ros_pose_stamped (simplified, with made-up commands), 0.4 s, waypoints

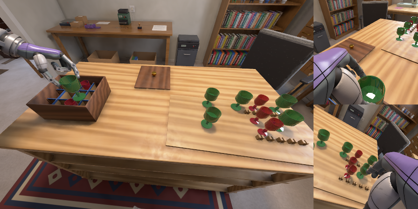R 345 -340 290, 0 0 -100, 100 0 0, 96, tips 15 -12 123, 21 106 124, 4 106 125, -13 107 122. L 389 456 209, -20 -46 -87, -92 39 0, 33, tips 14 -14 124, 15 -80 125, 7 -45 63, -10 -43 56. Base. Head 20 48. Camera 171 27 457, 63 23 -74, 34 -94 0
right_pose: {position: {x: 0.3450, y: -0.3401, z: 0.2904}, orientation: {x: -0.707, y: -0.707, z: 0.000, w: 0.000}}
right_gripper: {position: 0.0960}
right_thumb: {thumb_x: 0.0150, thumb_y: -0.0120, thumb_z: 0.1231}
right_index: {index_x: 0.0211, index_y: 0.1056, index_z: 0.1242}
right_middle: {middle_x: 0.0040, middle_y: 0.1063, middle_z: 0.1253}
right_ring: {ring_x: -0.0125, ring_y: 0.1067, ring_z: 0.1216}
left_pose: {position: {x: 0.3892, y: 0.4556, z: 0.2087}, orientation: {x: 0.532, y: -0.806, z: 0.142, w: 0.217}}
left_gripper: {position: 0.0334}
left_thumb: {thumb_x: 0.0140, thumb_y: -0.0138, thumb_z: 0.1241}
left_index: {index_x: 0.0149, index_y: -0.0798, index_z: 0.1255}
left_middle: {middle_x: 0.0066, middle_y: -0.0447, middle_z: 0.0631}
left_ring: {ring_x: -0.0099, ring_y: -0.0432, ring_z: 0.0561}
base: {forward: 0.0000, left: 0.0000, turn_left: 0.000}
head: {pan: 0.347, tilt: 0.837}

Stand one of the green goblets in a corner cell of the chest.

right_pose: {position: {x: 0.3449, y: -0.3402, z: 0.2904}, orientation: {x: -0.707, y: -0.707, z: 0.000, w: 0.001}}
left_pose: {position: {x: 0.3879, y: 0.4561, z: 0.1541}, orientation: {x: 0.529, y: -0.805, z: 0.154, w: 0.220}}
left_gripper: {position: 0.0180}
left_thumb: {thumb_x: 0.0149, thumb_y: -0.0278, thumb_z: 0.1222}
left_index: {index_x: 0.0162, index_y: -0.0663, index_z: 0.1237}
left_middle: {middle_x: 0.0066, middle_y: -0.0448, middle_z: 0.0630}
left_ring: {ring_x: -0.0099, ring_y: -0.0433, ring_z: 0.0561}
base: {forward: -0.0001, left: 0.0002, turn_left: 0.000}
